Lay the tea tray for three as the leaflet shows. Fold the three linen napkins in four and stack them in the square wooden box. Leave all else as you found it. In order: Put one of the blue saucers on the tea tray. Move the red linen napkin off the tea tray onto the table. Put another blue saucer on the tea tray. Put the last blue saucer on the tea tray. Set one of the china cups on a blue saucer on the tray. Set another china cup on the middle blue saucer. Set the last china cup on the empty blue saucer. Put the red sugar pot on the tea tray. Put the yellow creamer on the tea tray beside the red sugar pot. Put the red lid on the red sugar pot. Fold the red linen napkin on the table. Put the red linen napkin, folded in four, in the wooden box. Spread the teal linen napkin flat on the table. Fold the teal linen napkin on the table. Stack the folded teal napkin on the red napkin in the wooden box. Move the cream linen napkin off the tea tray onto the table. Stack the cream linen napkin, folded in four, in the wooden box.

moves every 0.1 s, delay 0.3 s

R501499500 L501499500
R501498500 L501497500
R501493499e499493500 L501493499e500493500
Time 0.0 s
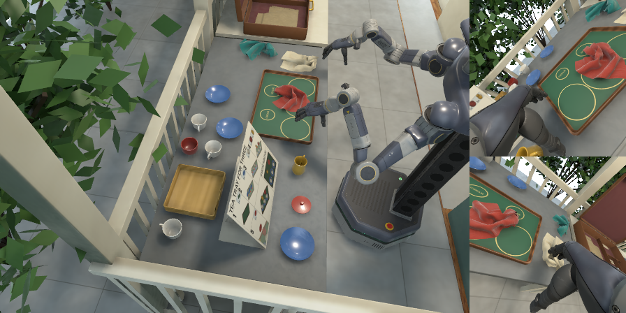C555 R626777601500600500411500545096t515488623i521606624m504606625r487607622l472604602e707774609 L579775496500600500589500455096t515512623i521394624m504394625r487393622l472396602e622772425

R501486499e500486499 L501486499e501487500
R501480499e500480499 L501480500e500481501
R501475500e498477500 L502475500e498477501
R501472500e497475501 L501473500e497475501
R501476499e498477500 L501476500e498477501
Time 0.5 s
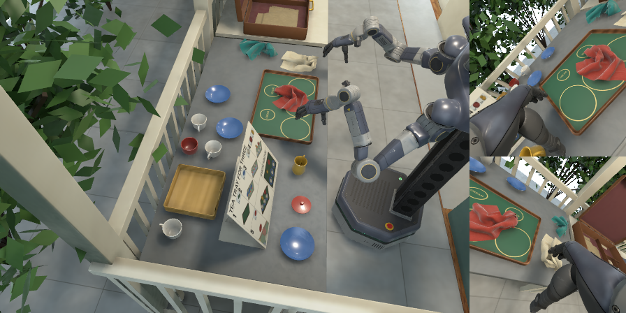C555 R626770601500600500411500545096t515488623i521606624m504606625r487607622l472604602e707768609 L579768496500600500589500455096t515512623i521394624m504394625r487393622l472396602e622766425

R501479499e500480500 L501479500e500480501
R501480500e500480500 L501480499e500480501
R501479500e500480500 L501479499e500480500
R501479500e500480500 L501479500e500480500
R501479500e499479500 L501479500e500479501
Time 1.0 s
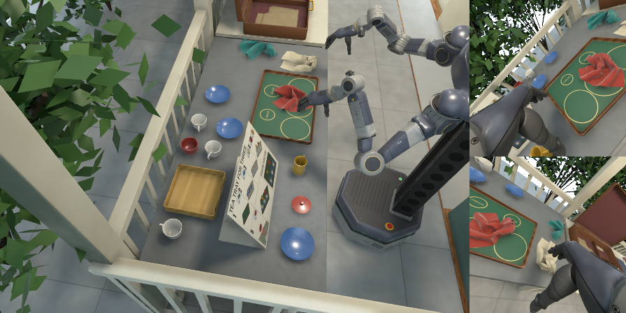C555 R626757601500600500411500545096t515488623i521606624m504606625r487607622l472604602e707756610 L579756496500600500589500455096t515512623i521394624m504394625r487393622l472396602e621754425

R501479500e499480500 L501479500e500479501
R501479499e499479500 L501478500e499479501
R501480499e500480500 L501480499e500480501
R501481500e500481499 L501481499e501481500
R501485500e502483498 L501485500e502483499
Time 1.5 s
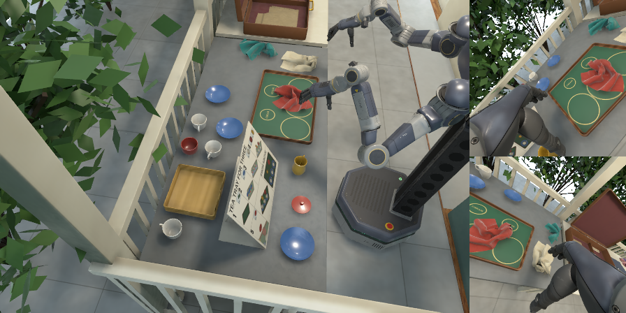C555 R626747601500600500411500545096t515488623i521606624m504606625r487607622l472604602e707745610 L579745496500600500589500455096t515512623i521394624m504394625r487393622l472396602e621742425

R501491499e502490499 L501491500e502490500
hold
hold
hold
hold
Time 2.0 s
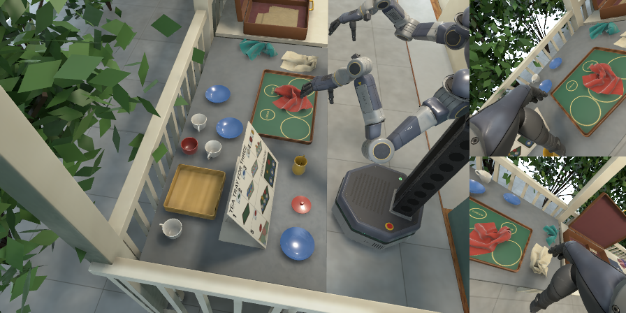C555 R626740601500600500411500545096t515488623i521606624m504606625r487607622l472604602e708738609 L579739496500600500589500455096t515512623i521394624m504394625r487393622l472396602e622735425

hold
B501499500
B505498502
B512495505
L500500501 B519492508
B525489510
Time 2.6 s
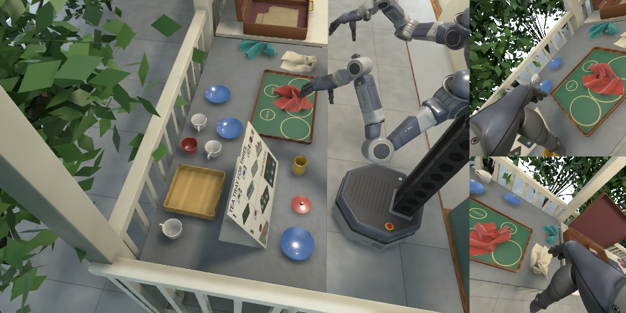C555 R625740602500600500410500544096t515488623i521606624m504606625r487607622l472604602e707738610 L579739496500600500590500456096t515512623i521394624m504394625r487393622l472396602e621735425

B531486512
B536483514
R502499501 B541482516
B545481518
B549479519
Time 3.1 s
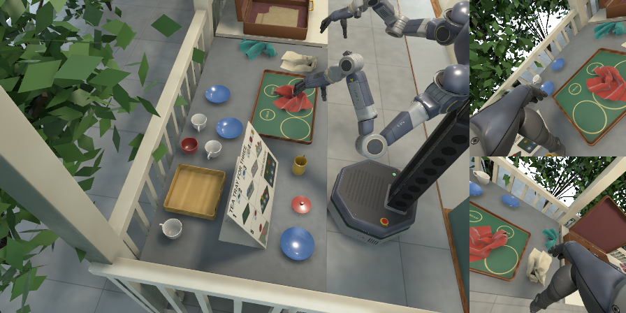C555 R612740609500600500409500541096t515488623i521606624m504606625r487607622l472604602e691738621 L570739501500600500591500459096t515512623i521394624m504394625r487393622l472396602e614735434

B552477520
B554476521
B556476522
B557476522
B556476522
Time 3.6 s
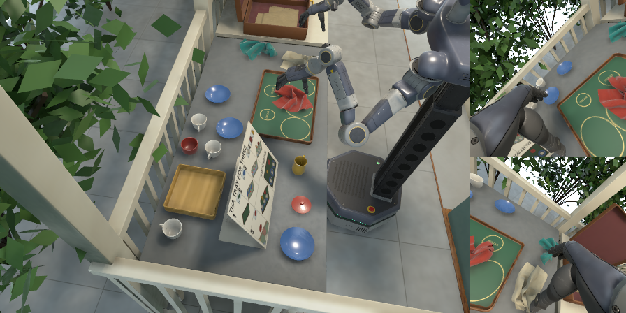C555 R585740622500600500406500535096t515488623i521606624m504606625r487607622l472604602e662738641 L550739512500600500594500465096t515512623i521394624m504394625r487393622l472396602e599735448

B555476522
B553477521
B551478520
B548479519
B544481518
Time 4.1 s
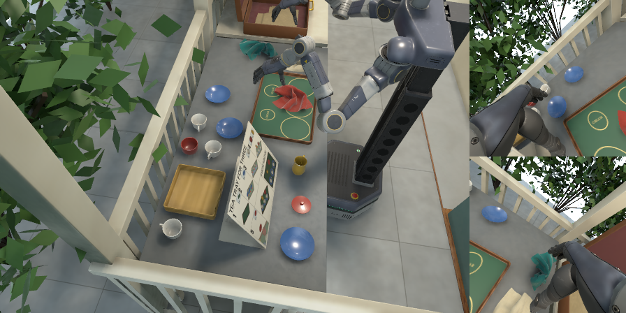C555 R552740635500600500404500526096t515488623i521606624m504606625r487607622l472604602e627738660 L527739523500600500596500473096t515512623i521394624m504394625r487393622l472396602e581735462

B539483516
B534485513
B529487511
B523490509
B516492507
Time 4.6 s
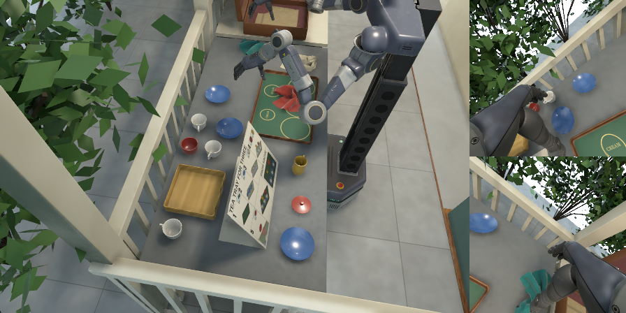C555 R525740644500600500402500520096t515488623i521606624m504606625r487607622l472604602e600738673 L508739530500600500598500480096t515512623i521394624m504394625r487393622l472396602e566735472

B509495504
hold
hold
hold
hold
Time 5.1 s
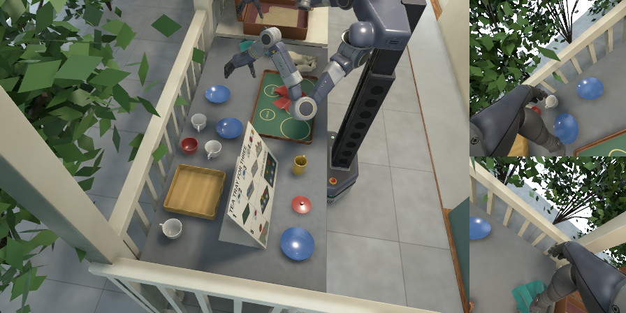C555 R514740647500600500402500517096t515488623i521606624m504606625r487607622l472604602e591738677 L500739532500600500598500483096t515512623i521394624m504394625r487393622l472396602e561735476

hold
hold
hold
hold
hold
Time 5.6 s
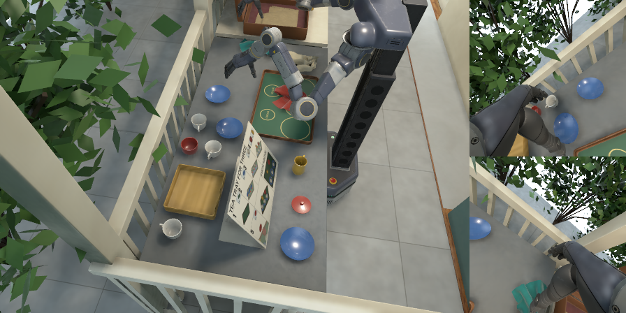C555 R515740646500600500402500517096t515488623i521606624m504606625r487607622l472604602e591738677 L500739532500600500598500483096t515512623i521394624m504394625r487393622l472396602e561735476

Lt500501499i500498499
Lt500508497i500491496m500495498r500498499
Lt499515492i500484491m500490494r500492495l499495497
Lt501520487i500479485m500481487r500485490l499489492
Lt501517487i500483488m500482486r500483488l498482484
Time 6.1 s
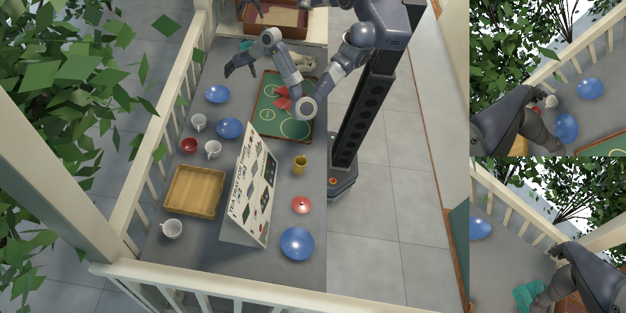C555 R515740646500600500402500517096t515488623i521606624m504606625r487607622l472604602e591738677 L500739532500600500598500483096t515512623i521394624m504394625r487393622l472396602e561735476

Lt500510491i500490490l499487487
Lt499504495i500495494m500493494r500492494
Lm500497498r500494495l499496495
Li500500499r500496497l500498498
L500502503500501500500
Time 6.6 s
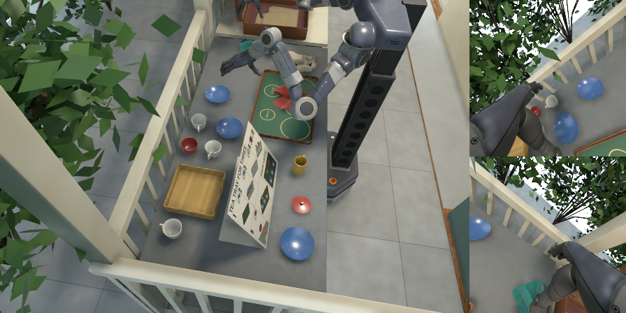C555 R515740646500600500402500517096t515488623i521606624m504606625r487607622l472604602e591738677 L500739532500600500598500483096t515536607i521371608m504371609r487373608l470378587e561735476

L498507507500502500500t500499501m500501501r500501501l500499500
L494514514500504500500t500498501l500500501
L490521522500506500500t500494504i500503502m500502501r500503503l501502503
L488527527500508500500t500499501i500500501m500501500r500503502
L487529530500509501500t500493505i500504502m500503501r500504503l501503503
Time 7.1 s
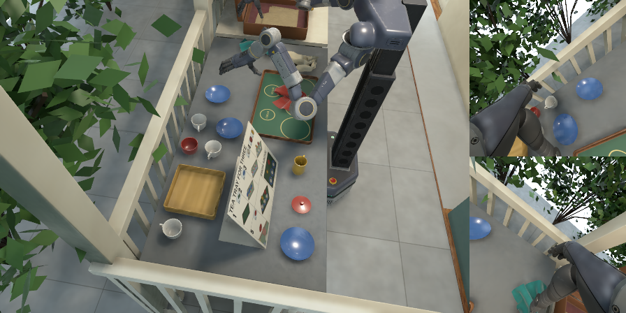C555 R515740646500600500402500517096t515488623i521606624m504606625r487607622l472604602e591738677 L499742535500600500598500479096t515535607i521371607m504370609r487370606l470376585e561737477

L487530530500509501500t500500501i500502502m500504503
L487530530500509501500t500497502m500501500r500503503l500501501e494506515
L486530530501509501500t500492505i500505503m500502501l500499500
L486530530501509500500t500498503i500503504m500503504r500503502l500499500
L487530531500509500500i500503503m500502504r500503502l500501501
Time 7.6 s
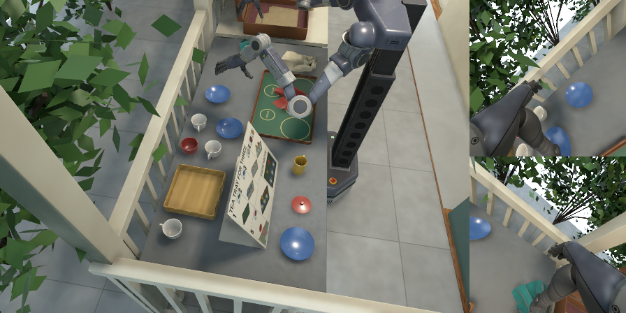C555 R515740646500600500402500517096t515488623i521606624m504606625r487607622l472604602e591738677 L492757550500600499594499465096t515530611i521374610m504374611r487375609l471382591e558742486

L487530531500509501500t500502500i500502503m500503504r500503502l500502502
L486530530501509501500t500499501i500504503m500505504r500503502l500503502
L486530530501509501500t500497501i500504503m500506504r500503502l500502502
L487530529500509501500t500497502i500504503r500503502l500501501e491498522
L488530527500508501500t500497502i500503502m500503502l500501500e491497522
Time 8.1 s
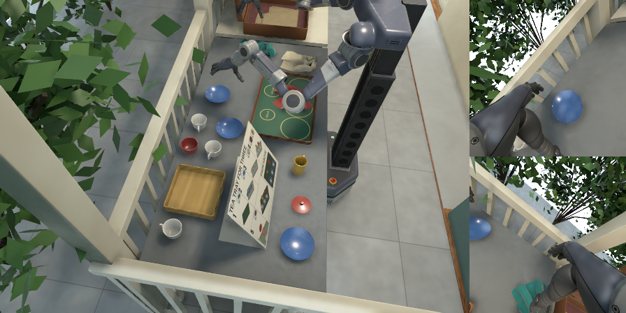C555 R515740646500600500402500517096t515488623i521606624m504606625r487607622l472604602e591738677 L484776569501600500585499448096t515527615i521379615m504378616r488379613l472384594e554744497

L490530521501506501500t500496502i500503501m500501500l500501500
L494530513501504501500t500493502i500506502m500504501
L498530506501502501500t500501500i501500500m500500501l500499500
L500528502t500499500i500500501m500500501
L500522500t500496502i500502501m500501501
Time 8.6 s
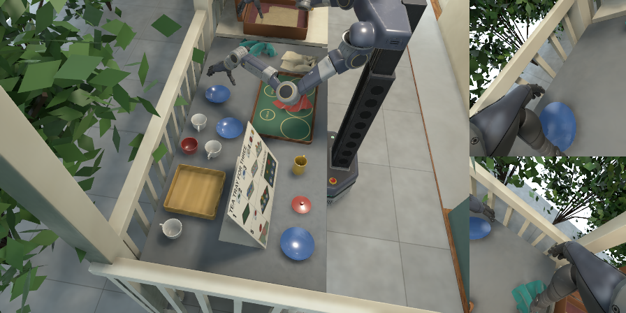C555 R515740647500600500402500517096t515488623i521606624m504606625r487607622l472604602e591738677 L478793582500600499577499437096t515521618i521386618m504384619r488382615l472387595e551745508

L501516499t500501499i500499499m500500499
L501508499t500503499
Lm500499499
hold
hold
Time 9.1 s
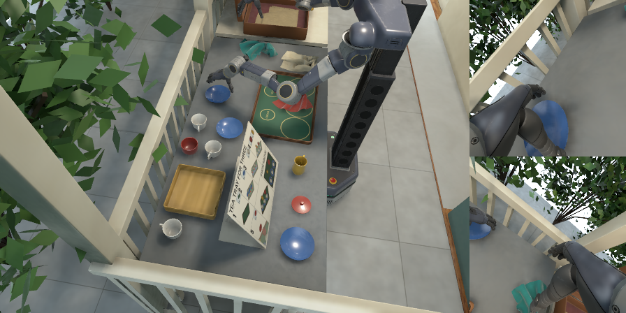C555 R515740646500600500402500517096t515488623i521606624m504606625r487607622l472604602e591738677 L477804582500600500577500436096t515520618i521386619m504384619r488382615l472386595e553748511

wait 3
L502499499
hold
hold
Li500499500m500499500l500499499
hold
L501500500t498503498i500497498m500497498r500498499l500498498
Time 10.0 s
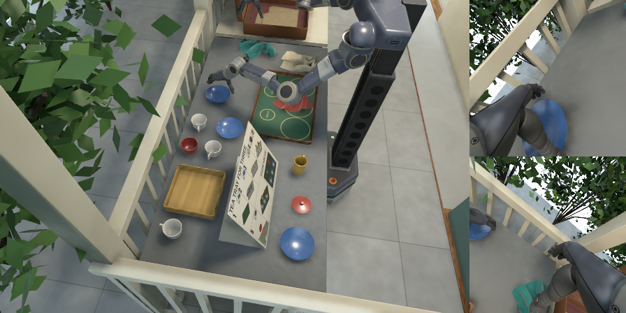C555 R515740646500600500402500517096t515488623i521606624m504606625r487607622l472604602e591738677 L477804582500600500577500436096t515523617i521383618m504383619r488382615l472386595e554749510

L500502500
L500503500t500503498i500497498m500497498r500496497l499496496
L500504499t501503498i500498498m500497498
L500506499t502503498i500498498r500497498
L500507499l499496497
L500508499
L500509499
